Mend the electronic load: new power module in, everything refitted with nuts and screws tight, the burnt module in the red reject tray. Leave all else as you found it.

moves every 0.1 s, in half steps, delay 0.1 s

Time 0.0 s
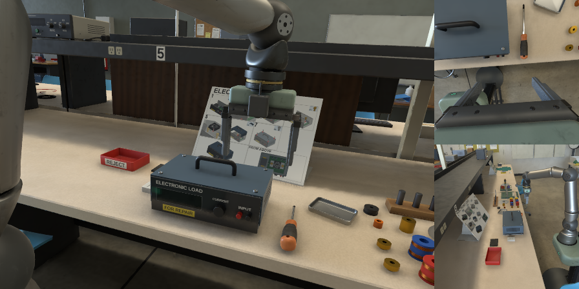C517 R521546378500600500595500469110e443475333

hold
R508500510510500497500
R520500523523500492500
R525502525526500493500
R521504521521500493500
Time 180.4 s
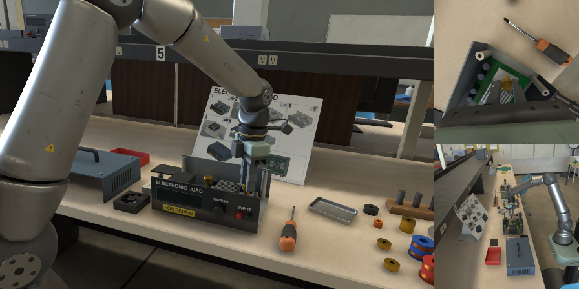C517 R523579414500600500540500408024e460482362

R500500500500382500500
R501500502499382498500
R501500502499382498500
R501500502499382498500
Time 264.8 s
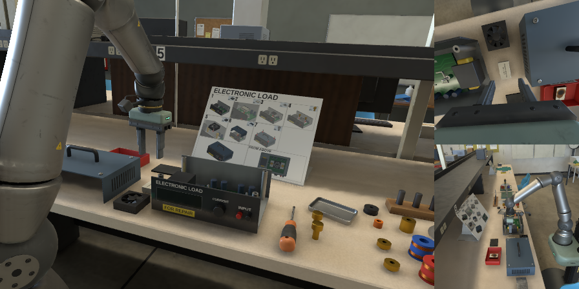C517 R457573442500600501408500540050e449478359

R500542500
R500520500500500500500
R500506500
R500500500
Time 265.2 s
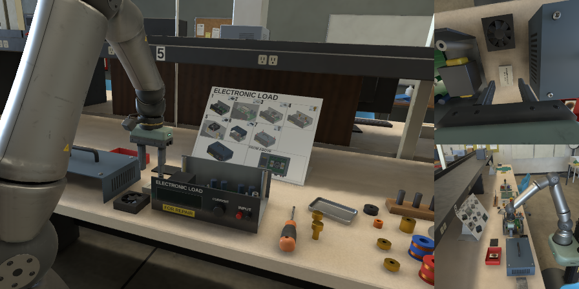C517 R458583441500600500406500535050e453480362

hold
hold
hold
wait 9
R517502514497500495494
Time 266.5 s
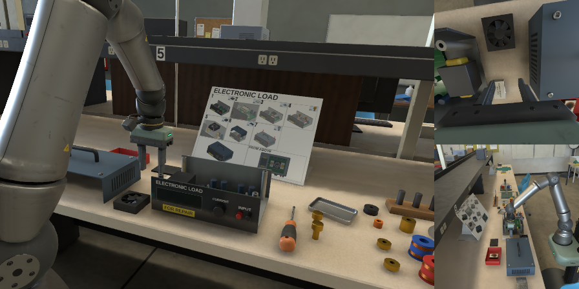C517 R458583441500600500406500535050e453480362

R534506529495500487500
R544516537494500485500
R543524536494500485500
R526536522496500489500
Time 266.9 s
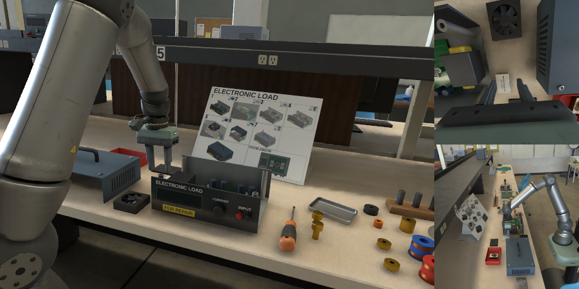C517 R464584447507600497407508535044e456483369

R508542507
R502536499
R503530498
R502516499
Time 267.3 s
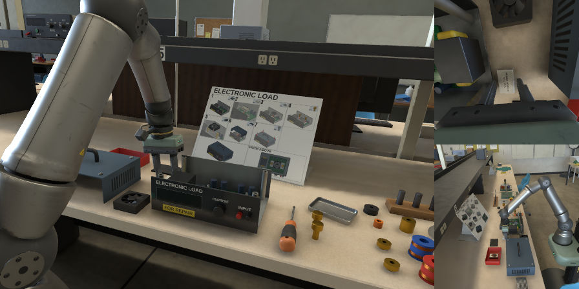C517 R468592449512599495407513535044e459487375

R500504500
hold
R500500500500500500460
R500500500500500500460
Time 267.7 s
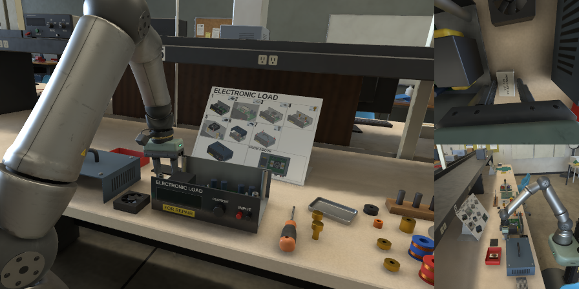C517 R468594449512599495407513535044e459487376

R500500500500500500461
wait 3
R493492504
R485486506
R475488509
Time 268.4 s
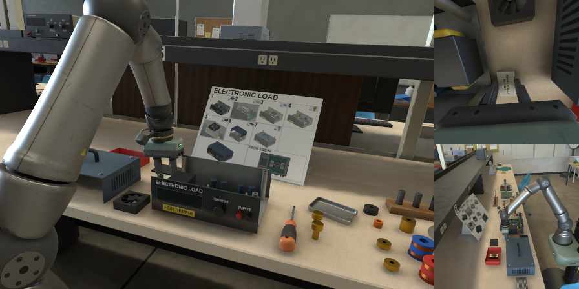C517 R467594449512599495407513535036e459487376

R467496511
R466500512
R470502512
R482508508
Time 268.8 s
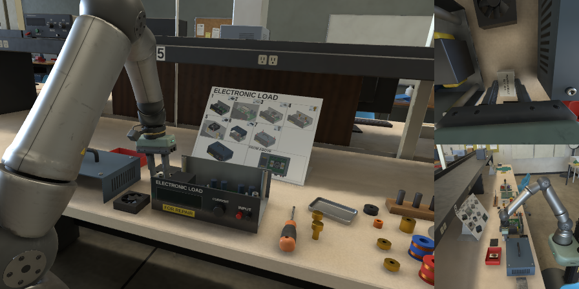C517 R461592452513599495407513535036e457487377

R492512502
R500508500
R500504500501500502510
R500500500500500500508
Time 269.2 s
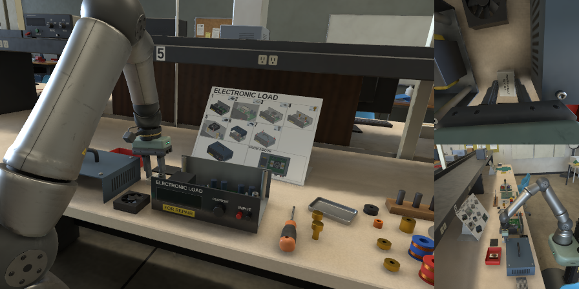C517 R458594453512599495407513535036e457488379

hold
R500500500500500500500
hold
hold
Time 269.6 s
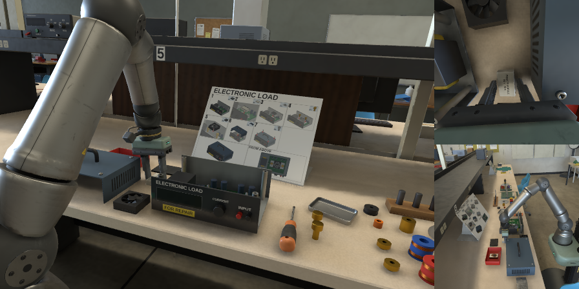C517 R458594453512599496407513535044e457488379

hold
R500476500
R500450500501500502506
R502430499503500510500
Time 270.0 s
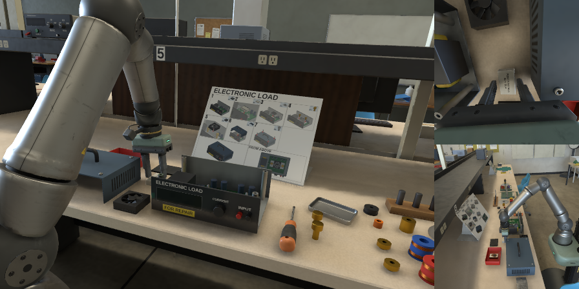C517 R458591453512599496407513535044e457488378

R502424499505500518500
R502438499507500517500
R500460500504500511500
R500482500501500506500
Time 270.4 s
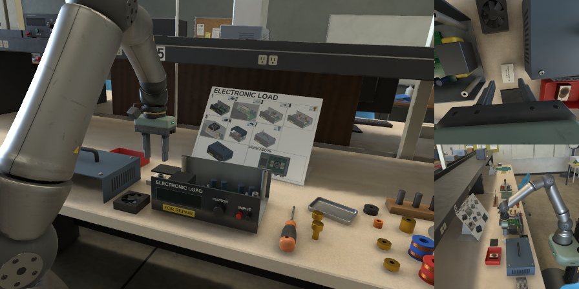C517 R459577452502600500406502535050e456483370

hold
R500500500
hold
R500502500
R500518500
R498538501
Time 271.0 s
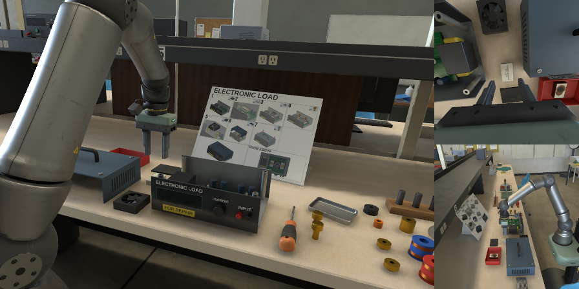C517 R459575453500600500406500535050e456483369

R499554503
R498562501
R498556501
R500544500
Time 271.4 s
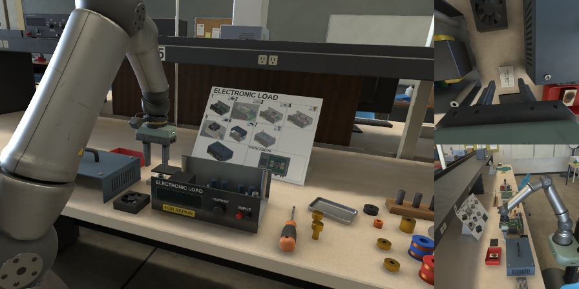C517 R458586453500600500406500535050e459486373

R500532500
R500526500
R498514501
hold
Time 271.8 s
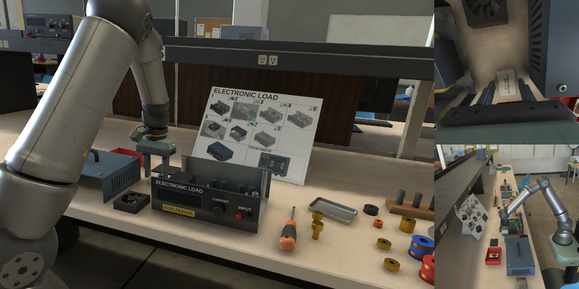C517 R458594453500600500406500535050e461488376

R500500500
R502500499500498500460
R500500500500498500460
R500500500500500500460
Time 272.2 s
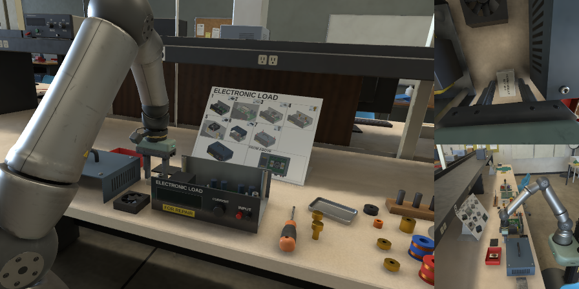C517 R458595453500600500406500535050e461488376

hold
R500500500500500500460
R500500500500500500490
R500500500500500500490
R500500500500500500490
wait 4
R500474500
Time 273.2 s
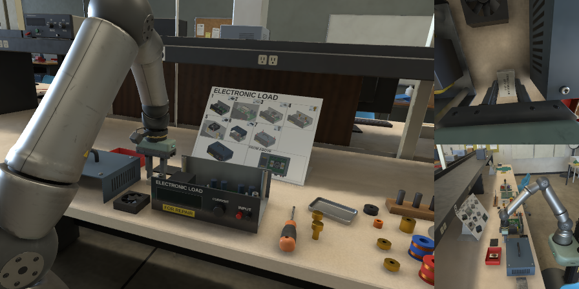C517 R458595453500600500406500535035e461488376

R500444500
R500414500
R502400499500502500500
R511404491500510500500
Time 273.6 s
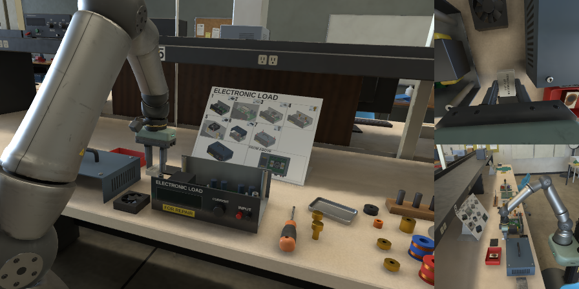C517 R458584453500600500406500535035e458485372

R523420485500520500500
R550454467498540501500
R574484452498560501500
R583498444500570500500
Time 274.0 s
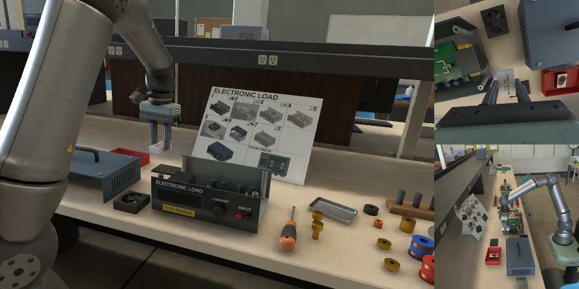C517 R464567449500600500414500550035e454480363

R585500443500572500500
R585500443500572500500
R587500442500572500500
R585500443500572500500
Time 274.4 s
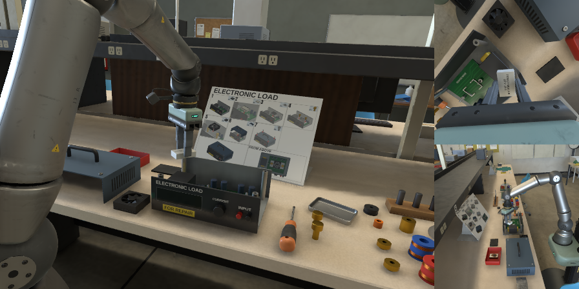C517 R483567437500600501452499588035e452478357

R587500442498570501500
R585502443498570501500
R581506448499568498500
R561532461499550498500
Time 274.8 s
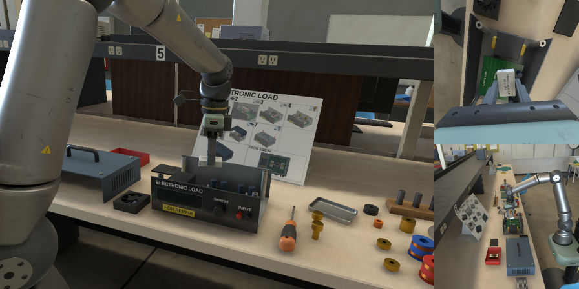C517 R502567424499600501505500600035e454478353

R536558475500530500500
R517566489500514500500
R504558495
R498542501
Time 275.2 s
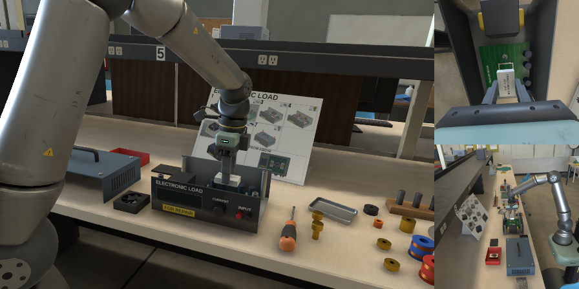C517 R511577418499600501532500595035e459480355

R498524501
R498516501
R500512500
R500508500
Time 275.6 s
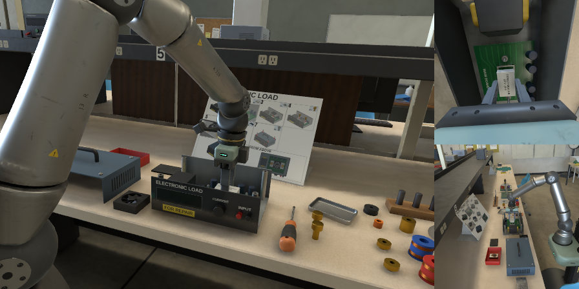C517 R511584418500600501532500595035e462481357

hold
hold
hold
R500500500
R500506500499498498500
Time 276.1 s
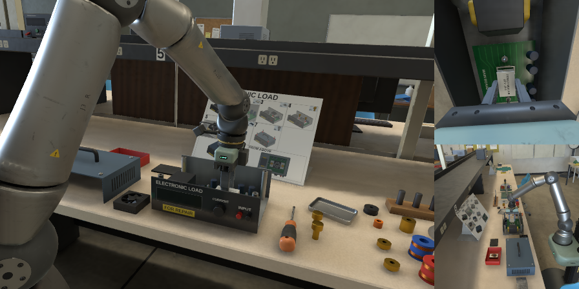C517 R511585418500600501532500595035e462481357

R500510500
R501510502
R500510500
R498510501
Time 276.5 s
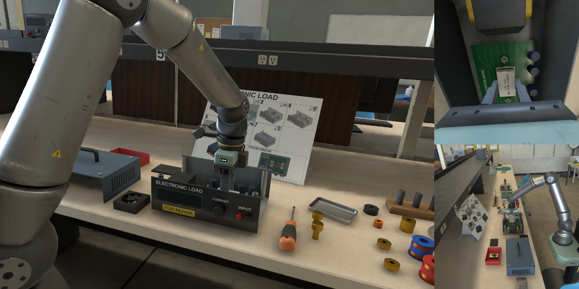C517 R511587418500600500531500595035e463481358

R498510501
R500512500
R500508500
hold
